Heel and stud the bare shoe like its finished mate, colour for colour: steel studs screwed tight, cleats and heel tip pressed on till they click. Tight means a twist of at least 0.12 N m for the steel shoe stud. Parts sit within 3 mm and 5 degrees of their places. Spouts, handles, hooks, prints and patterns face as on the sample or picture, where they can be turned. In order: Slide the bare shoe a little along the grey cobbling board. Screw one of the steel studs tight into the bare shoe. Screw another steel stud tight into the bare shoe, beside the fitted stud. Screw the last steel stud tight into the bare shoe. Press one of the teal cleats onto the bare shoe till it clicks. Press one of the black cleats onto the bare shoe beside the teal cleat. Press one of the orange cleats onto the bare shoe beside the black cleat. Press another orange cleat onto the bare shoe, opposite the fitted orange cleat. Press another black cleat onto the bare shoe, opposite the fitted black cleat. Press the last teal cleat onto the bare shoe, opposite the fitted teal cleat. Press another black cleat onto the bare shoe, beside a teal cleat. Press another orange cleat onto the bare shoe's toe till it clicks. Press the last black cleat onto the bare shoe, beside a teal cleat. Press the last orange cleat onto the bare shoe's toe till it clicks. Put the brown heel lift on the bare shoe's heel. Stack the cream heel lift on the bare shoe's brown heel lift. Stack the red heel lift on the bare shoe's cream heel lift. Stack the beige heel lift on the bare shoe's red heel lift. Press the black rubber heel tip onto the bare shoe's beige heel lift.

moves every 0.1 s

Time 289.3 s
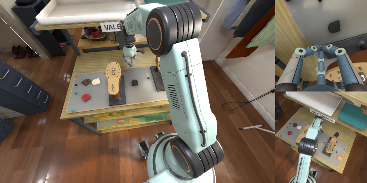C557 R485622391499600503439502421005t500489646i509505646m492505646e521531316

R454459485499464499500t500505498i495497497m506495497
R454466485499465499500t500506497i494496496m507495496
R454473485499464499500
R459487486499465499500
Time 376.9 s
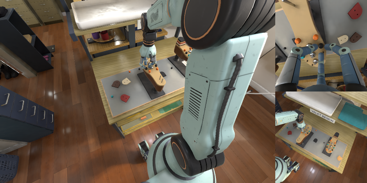C557 R514613374500600500405500532022t500481647i516509646m484510646e535514298

R500501500
Rt500505500i496498500m504498500
R500502500t500505500i496498500m504497500
Rt500505500i496498500m504497500
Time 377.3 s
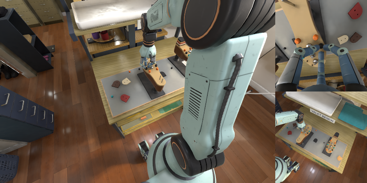C557 R514614374500600500405500532011t500487647i512507646m488507647e535515298

R500501500t500505500i496498500m504497500
R500501500t500505500i496498500m504498500
R500502500t500505500i496498500m505498500
R500502500i496497500m505498500
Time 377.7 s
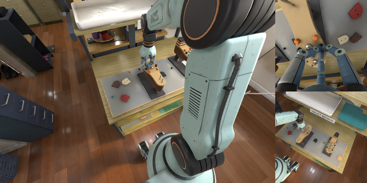C557 R514614374500600500405500532001t500493647i508505647m492505647e535515298

R500506500i496497500m504497500
R500509500t500505498i496497498m504497497
R500512500t500510495i489493493m511493493
R500515500t500513493i486491490m515490490
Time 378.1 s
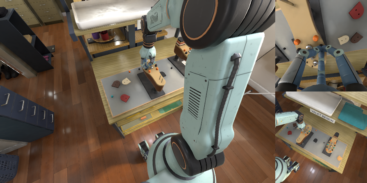C557 R514615375500600500405500532000t500495647i507505647m493505647e535515299

R499514500t500508497i492494495m509493495
R499514500
Ri492494495
hold
R498512500t500507497m509493495
R495500498t500500498i498497497m503496497
